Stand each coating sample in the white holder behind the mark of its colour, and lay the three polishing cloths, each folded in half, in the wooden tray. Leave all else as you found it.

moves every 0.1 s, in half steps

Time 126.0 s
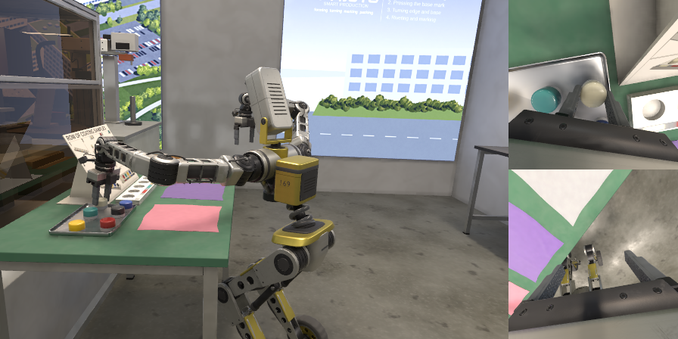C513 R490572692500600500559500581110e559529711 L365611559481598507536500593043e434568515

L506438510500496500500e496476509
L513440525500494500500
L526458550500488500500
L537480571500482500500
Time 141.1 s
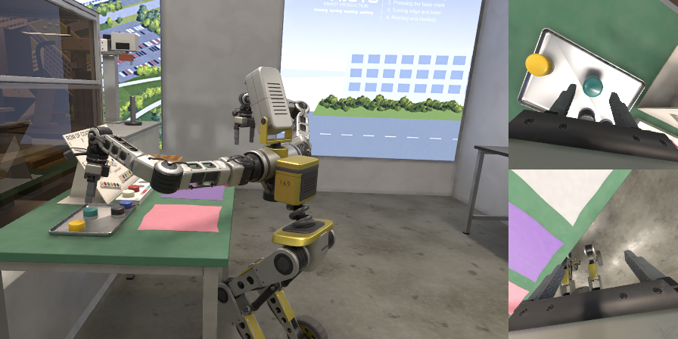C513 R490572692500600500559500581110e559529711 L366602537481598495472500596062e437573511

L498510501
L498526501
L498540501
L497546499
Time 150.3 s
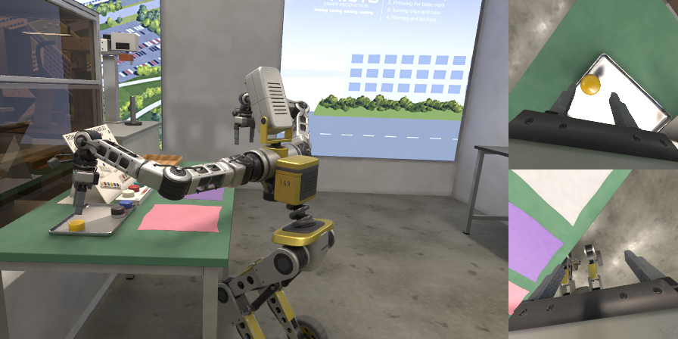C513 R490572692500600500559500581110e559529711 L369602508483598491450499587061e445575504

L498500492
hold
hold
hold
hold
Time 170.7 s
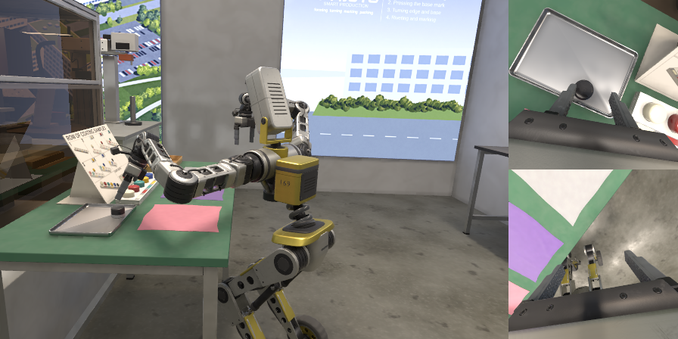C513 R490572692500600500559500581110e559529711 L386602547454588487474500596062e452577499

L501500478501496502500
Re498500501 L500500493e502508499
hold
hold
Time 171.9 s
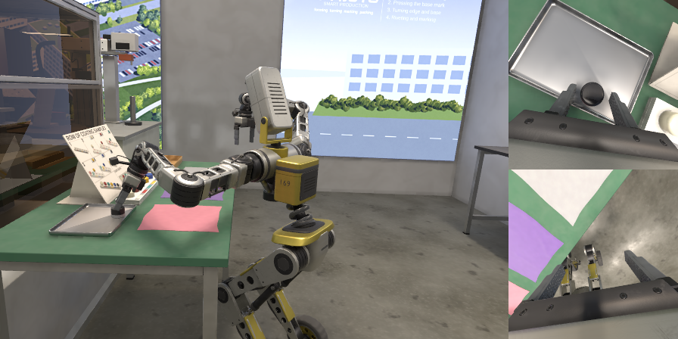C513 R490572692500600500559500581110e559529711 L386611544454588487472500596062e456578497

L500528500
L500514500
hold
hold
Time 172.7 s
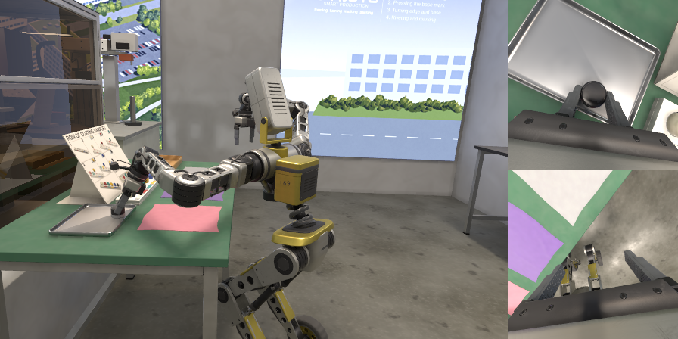C513 R490572692500600500559500581110e559529711 L386614544454588487472499596043e456578497

L500500500500500500490
L500498500500500500490
L500494500500500500490
L498478501
L498456501
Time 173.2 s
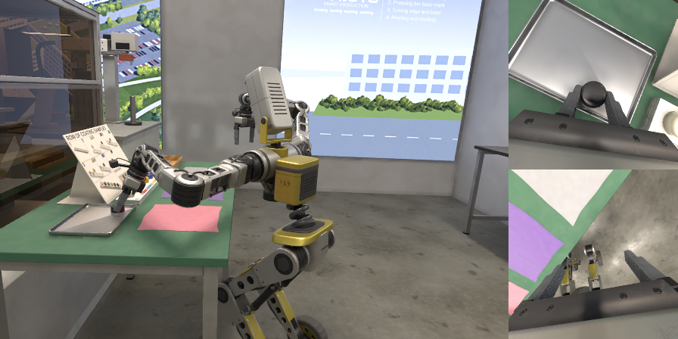C513 R490572692500600500559500581110e559529711 L386612544454588487472499596043e456578497

L500440507
L500436519499504498500
L497448542499508498500
L495468569499514498500
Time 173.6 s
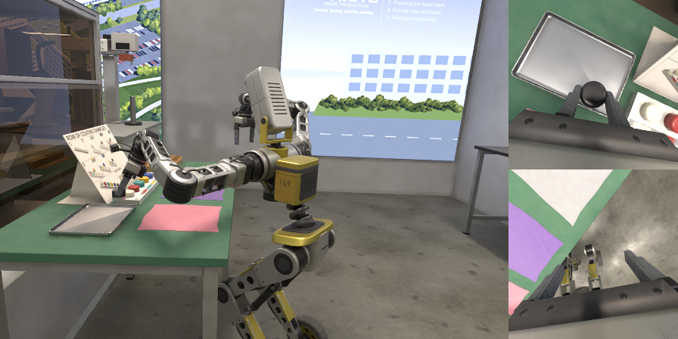C513 R490572692500600500559500581110e559529711 L385599551454588489476500597043e450576501

L493486589500518496500
L493496600500520496500
L494498605501522497500
L495498606501522497500
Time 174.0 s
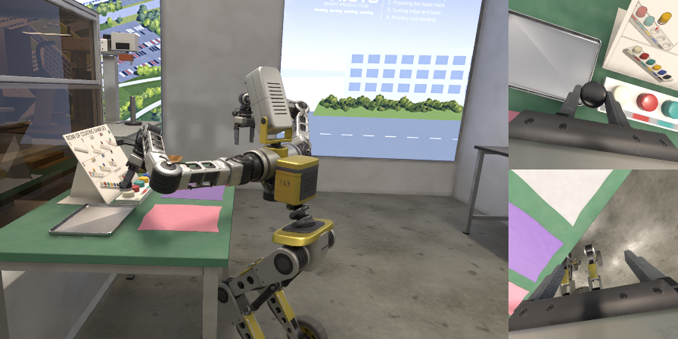C513 R490572692500600500559500581110e559529711 L384598573456590496492501600043e437573512

L494500605501522497500e452476560
L494500605502522499500e456480562
L494496605502522499500e457486568
L495500606501524497500e460486573
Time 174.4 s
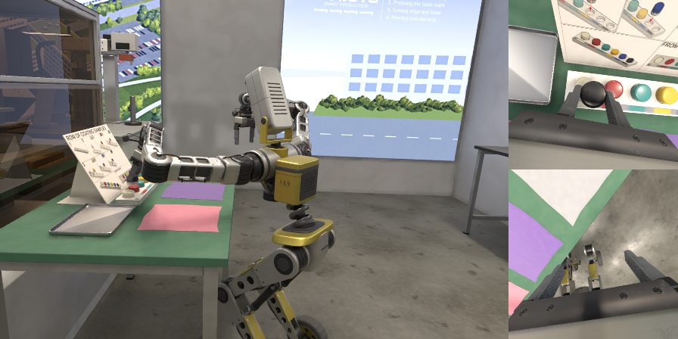C513 R490572692500600500559500581110e559529711 L382598597458590503509500600043e426569526

L494498605500524500500
L494498605501522502500
L494498605503522501500
L494498605503522501500
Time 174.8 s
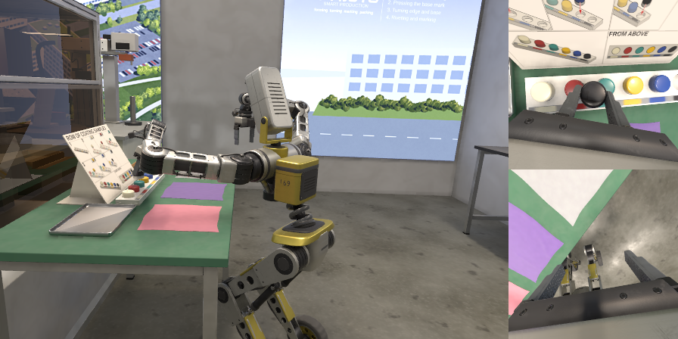C513 R490572692500600500559500581110e559529711 L381598617459591510524500597043e419567543

L494498605501522502500
L494498605501522502500e492486582
L494498605502522503500
L494496605502522503500
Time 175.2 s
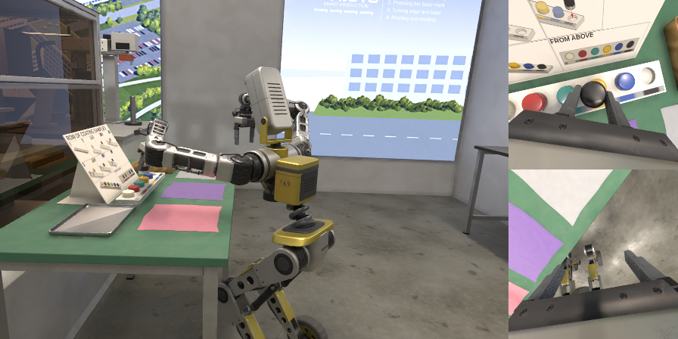C513 R490572692500600500559500581110e559530711 L379597643460590518542500591043e417565562

L494498605502522503500
L494498605502522503500
L493498603503524505500
L491498604503522505500
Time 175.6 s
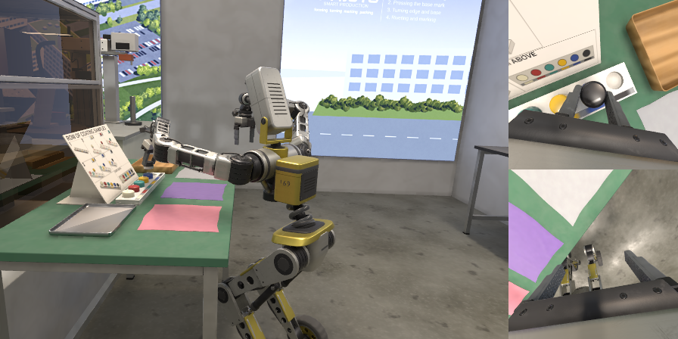C513 R490572692500600500559500581110e559529711 L378597666463589526557500582043e419565582

L492506594503520505500
L494516579502516503500
L495526553502510503500
L497534525502506503500
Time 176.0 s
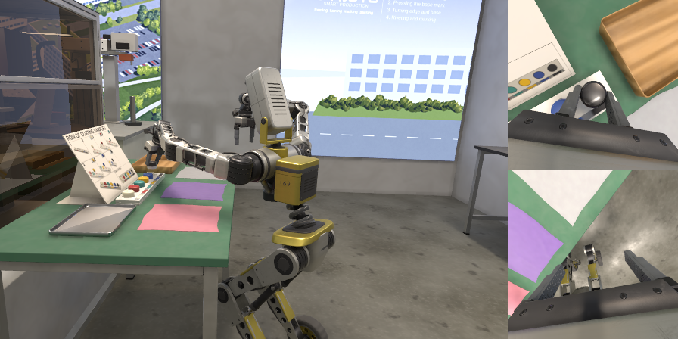C513 R490572692500600500559500581110e559529711 L377601681464588531565500576043e426567599

L495532508
L497520502
L500508500
hold
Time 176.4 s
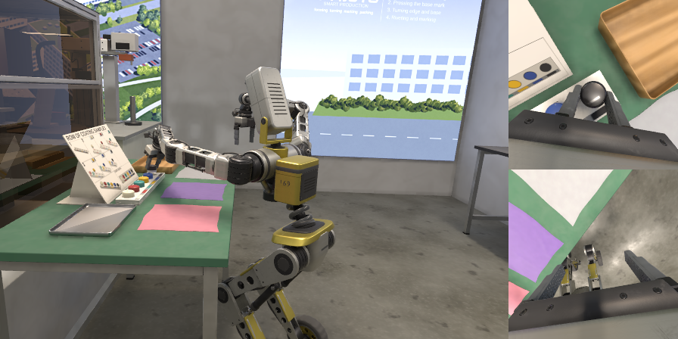C513 R490572692500600500559500581110e559529711 L376606682463588532565500576043e425569599

hold
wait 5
L500502500
L500504500
L502512499e497500495
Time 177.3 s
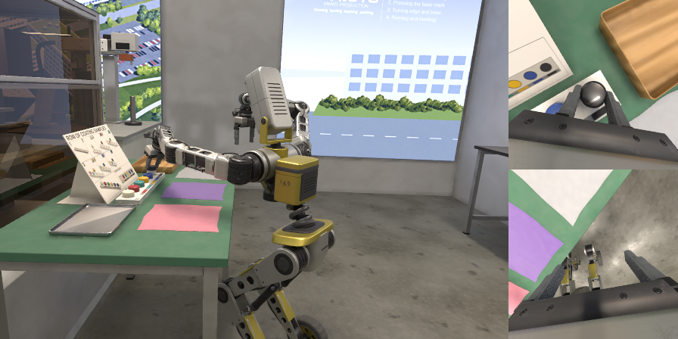C513 R490572692500600500559500581110e559529711 L376607682463588531565500576043e425570599

L501518497e495502496
L502522499
L500522500
L500514500
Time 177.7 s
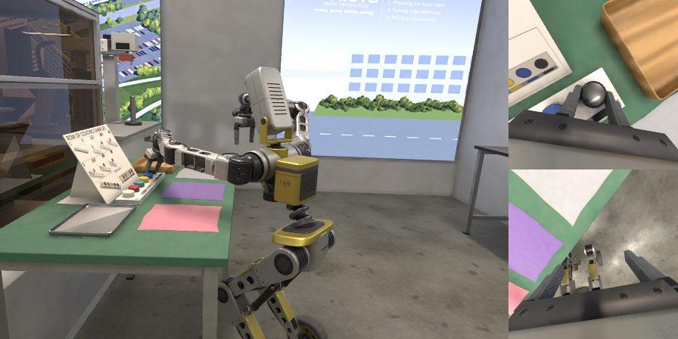C513 R490572692500600500559500581110e559530711 L376611682463588531565500576043e425571598

L500508500
hold
L500500500500500500515
hold
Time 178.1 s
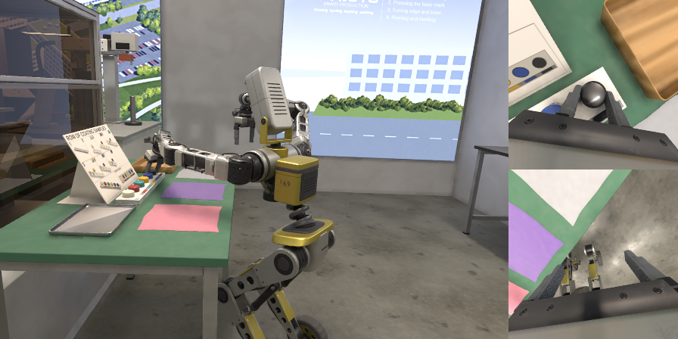C513 R490572692500600500559500581110e559530711 L376612682463588532565500576048e424572598

hold
hold
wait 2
L500496500
L500488500
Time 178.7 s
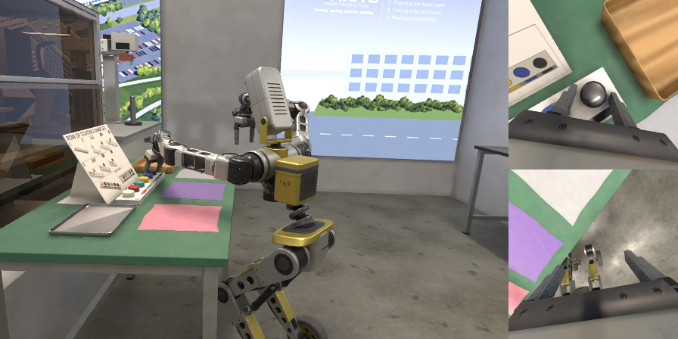C513 R490572692500600500559500581110e559530711 L376611682463588531565500576058e424572598

R499500498 L501468497
R497502495500502500495 L504452491499502498500
R490508480498510501500 L513452471495510499500
R481514465497518502493 L522462451493516500496
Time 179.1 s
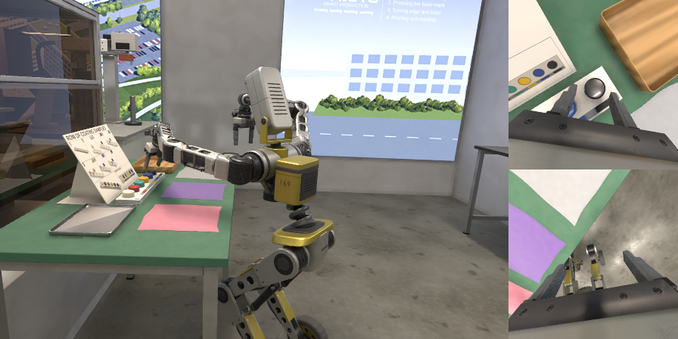C513 R489573689499600499563501578098e558529710 L378602677465588531569502572058e424568596

R471518449494526501500e475480485 L529478428492522498500
R465522439494532501493e466474479 L537492412489528497497
R462524434492534502500e463476478 L542500404489532497500
R462524434492534502492e460480477 L544502403489532497497
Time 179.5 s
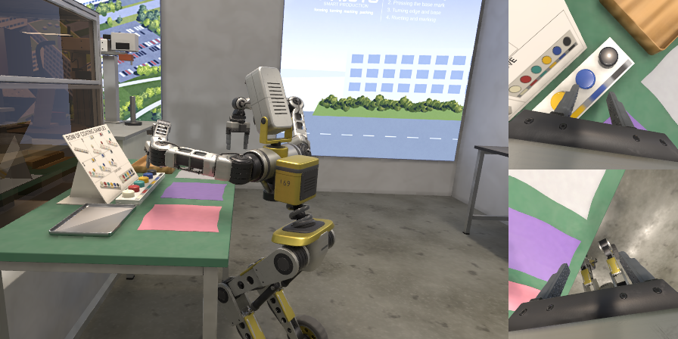C513 R482577678498600495577505563091e551524706 L385600661472591531581505559052e417567575

R462524434491534501500e458480474 L544504403488532496500
R462524434491534501493 L543504401490532495500
R462524434491534501500 L543502401491532496500e505500405
R462524434491534501493 L544502403491532496496
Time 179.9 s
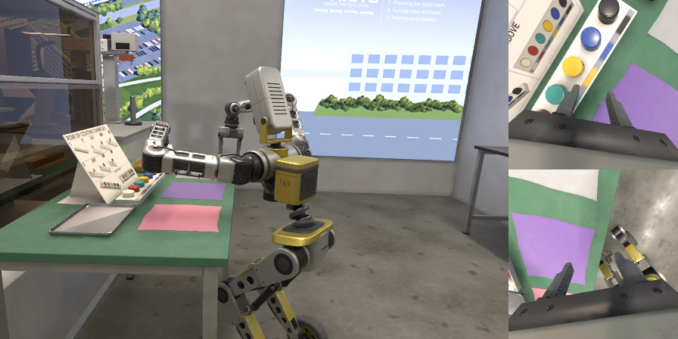C513 R473583661496599489592508537069e541520700 L396600637482594530594507535045e417568554

R462524434491534501500e455484464 L544502403492534495500
R462524434491534501492e455484462 L543502401492534495497
R462524434490534499500e454488460 L543502401492534495500
R462524434490534499493e455492457 L544502403495534496500
